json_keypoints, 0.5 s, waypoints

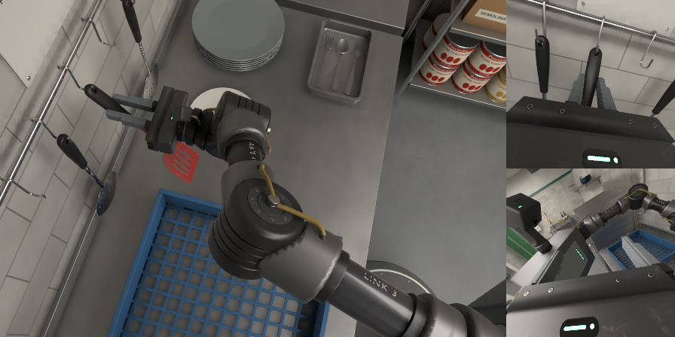R 376 -75 676, -49 86 -17, 87 45 -20, 110. L 741 528 394, 69 73 4, 73 -69 0, 23. Camera 301 551 1116, 28 -23 -93, -51 -86 6
{"right": {"points": [434.1, -178.0, 696.2, 319.2, -104.8, 689.5, 431.9, -45.7, 662.9]}, "left": {"points": [658.4, 441.0, 389.7, 756.4, 513.3, 394.1, 725.4, 542.8, 394.2]}}

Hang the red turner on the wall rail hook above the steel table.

{"right": {"points": [434.2, -177.6, 696.3, 319.1, -104.6, 689.6, 431.6, -45.3, 662.9]}, "left": {"points": [682.0, 456.8, 339.5, 762.8, 534.9, 382.5, 747.7, 548.0, 382.7]}}
